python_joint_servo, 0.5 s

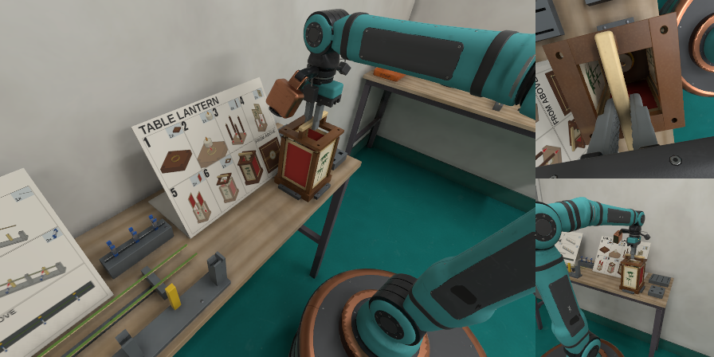R joints 3 -17 111 0 85 -101, 484 -19 999, 0 0 -100, -99 -15 0, 13. Base. Camera 82 524 1372, 54 -53 -66, -66 -75 6
arm.servo_j([0.044, -0.291, 1.943, -0.001, 1.492, -1.763])
arm.gripper.move(0.013)
base.move(0.000, 0.000, 0.000)

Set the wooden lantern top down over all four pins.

arm.servo_j([0.043, -0.291, 1.973, -0.001, 1.461, -1.761])
arm.gripper.move(0.001)
